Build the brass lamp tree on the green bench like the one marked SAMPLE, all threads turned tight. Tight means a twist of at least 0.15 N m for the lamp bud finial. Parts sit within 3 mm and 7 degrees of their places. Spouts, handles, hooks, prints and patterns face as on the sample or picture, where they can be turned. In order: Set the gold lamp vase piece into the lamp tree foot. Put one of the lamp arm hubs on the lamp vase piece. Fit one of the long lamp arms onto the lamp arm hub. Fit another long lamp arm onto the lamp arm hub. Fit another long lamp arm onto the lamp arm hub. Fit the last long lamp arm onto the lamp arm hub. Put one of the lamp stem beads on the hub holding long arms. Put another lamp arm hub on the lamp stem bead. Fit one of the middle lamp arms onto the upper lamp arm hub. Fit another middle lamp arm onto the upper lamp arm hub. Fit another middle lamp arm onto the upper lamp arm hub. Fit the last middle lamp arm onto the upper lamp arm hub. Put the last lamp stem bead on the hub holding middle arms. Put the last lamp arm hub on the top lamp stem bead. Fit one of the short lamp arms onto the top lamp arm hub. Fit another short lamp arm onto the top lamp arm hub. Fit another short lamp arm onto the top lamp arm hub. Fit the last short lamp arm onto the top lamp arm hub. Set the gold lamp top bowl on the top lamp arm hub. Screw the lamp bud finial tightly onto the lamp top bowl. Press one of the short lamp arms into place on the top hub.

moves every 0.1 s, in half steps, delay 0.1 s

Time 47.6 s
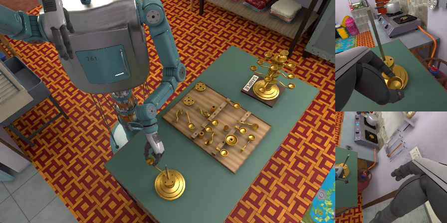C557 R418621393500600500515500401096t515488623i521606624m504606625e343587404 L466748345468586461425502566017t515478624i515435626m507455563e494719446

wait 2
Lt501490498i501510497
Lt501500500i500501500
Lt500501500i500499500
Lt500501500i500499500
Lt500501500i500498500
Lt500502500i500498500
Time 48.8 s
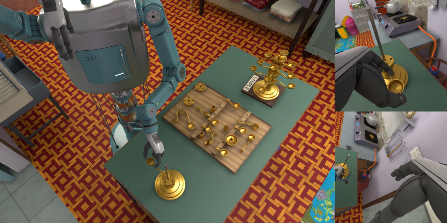C557 R418621393500600500515500401096t515488623i521606624m504606625e343587404 L466748345468586461425502566037t515491624i515419625m507457569e494719446

Lt500498500m499499505
hold
L499494502
L501484502i500501500
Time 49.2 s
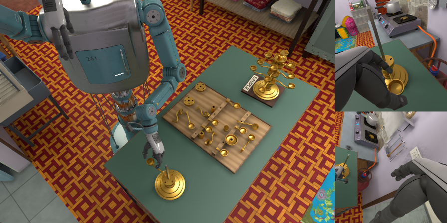C557 R418621393500600500515500401096t515488623i521606624m504606625e343587404 L466747345468586461425502566037t515489624i515417625m506456574e494719446

L511478513502502499500
L523476524507506496500e535490507
L535482540515512491500
L547488551520516487500
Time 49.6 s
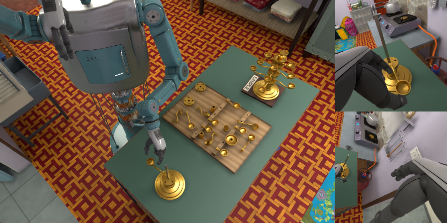C557 R418621393500600500515500401096t515488623i521606624m504606625e343587404 L471743350470589467428501569037t515489624i515418625m506456574e501717447

L554498562525520484500
L559504567530526479500
L562508570534530472500
L564512572537532468500
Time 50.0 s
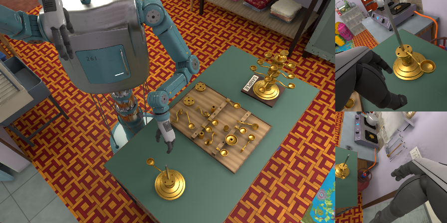C557 R418621393500600500515500401096t515488623i521606624m504606625e343587404 L483744365481598491441496580037t515489624i515418625m506456574e514712452

L561516574536534464500
L561520574535534462500e558460515
L558524573533534461500
L556528570528532462500
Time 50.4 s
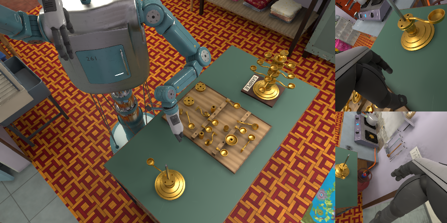C557 R418621393500600500515500401096t515488623i521606624m504606625e343587404 L497748381509598517460488591037t515489624i515418625m506456574e526704455

L553530567523528467500
L548532560518522470500
L540534552513518474500
L533536542509514482500
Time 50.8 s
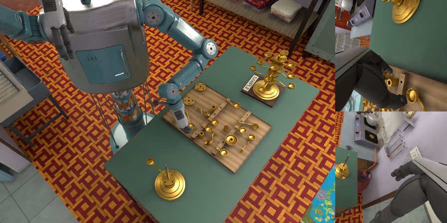C557 R418621393500600500515500401096t515488623i521606624m504606625e343587404 L509754394534590526473483595037t515489624i515418625m506456574e532698462

L523534531507510487500
L514532518504508491500
L508522508502504494500
L501512502
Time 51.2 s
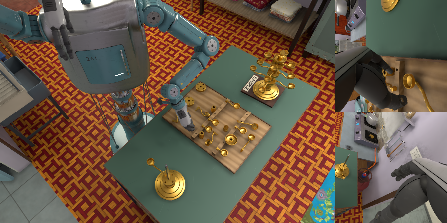C557 R418621393500600500515500401096t515488623i521606624m504606625e343587404 L513760399543587526477482596037t515489624i515418625m506456574e533698465

hold
L500500500
hold
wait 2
L498522501502500499500t500495500i500505500
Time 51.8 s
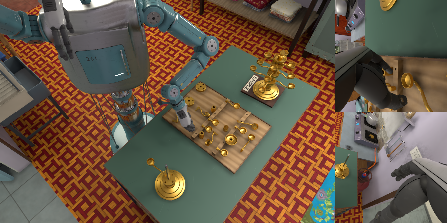C557 R418621393500600500515500401096t515488623i521606624m504606625e343587404 L513761399543587526477482596037t515489624i515418625m506456574e532698465

L498542501503498497500
L498542499i500505500
L500530500t500496500i500505500
L500516500t500496500i500505500
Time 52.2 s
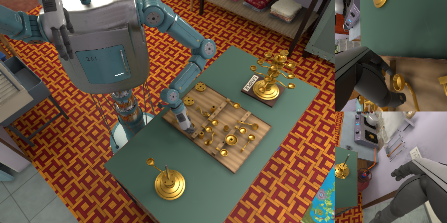C557 R418621393500600500515500401096t515488623i521606624m504606625e343587404 L513768399544585528476481595029t515484624i515424625m506456574e529701464

Li500505500
Lt500496500i500505500
L500500500t500496500i500505500
Lt500496500i500505500
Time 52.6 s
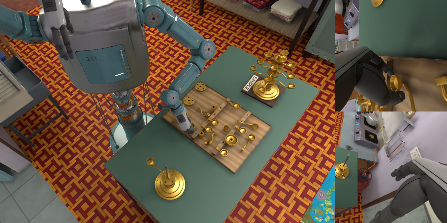C557 R418621393500600500515500401096t515488623i521606624m504606625e343587404 L512769399544586528476481595021t515480624i515429625m506456574e529701465

Lt500496500i500505500
Lt500496500i500505500
Li500503499
Lt501491498i501509497m500500498
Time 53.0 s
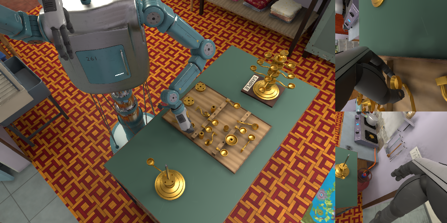C557 R418621393500600500515500401096t515488623i521606624m504606625e343587404 L512769399544586528476481595018t515478625i515432626m506456574e529701465

Lt501484496i502515495m500500497
Lt502483495i503516495m500500497
Lt502482495i503517495m500500497
Li502518495m500500497
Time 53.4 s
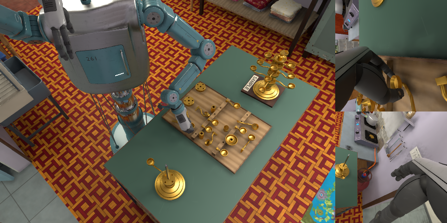C557 R418621393500600500515500401096t515488623i521606624m504606625e343587404 L512769399544586528476481595016t515476624i516433625m506456570e529701465

L500488500i502518495m500500497
L498470499501502498500t501482495m500500497
L489452493499506498500i503519494m500500497
L475438485498510499500m500500497e508490484
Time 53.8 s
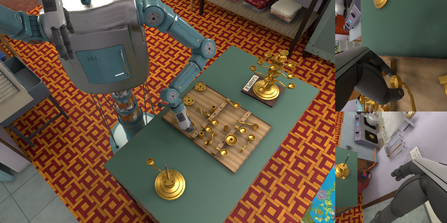C557 R418621393500600500515500401096t515488623i521606624m504606625e343587404 L512764399545585527478482596016t516476624i516433625m506456567e530700464

L456432470498514499500e498500468
L435432454498520499500m500499497e482514452
L423436439496524499500e466524440
L419442429494528498500e460524430
